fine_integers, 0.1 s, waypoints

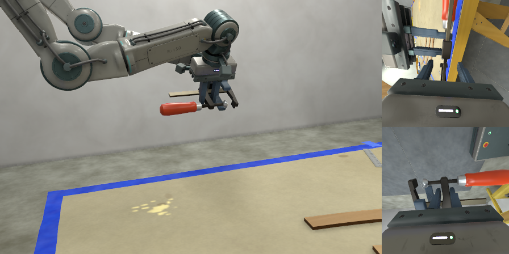R 603 -141 139, 0 46 -89, -100 4 2, 22. L 654 -136 136, -4 -88 -47, -1 47 -88, 60. Camera 224 -1053 330, 32 91 -26, 94 -35 -5
60346,-14082,13870,-19113,19967,4900,2191,65373,-13571,13589,-254,-26576,15991,5965

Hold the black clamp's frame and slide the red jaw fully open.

60388,-14070,14070,-19137,20038,4830,34,65602,-13630,13389,-323,-26596,15929,5965
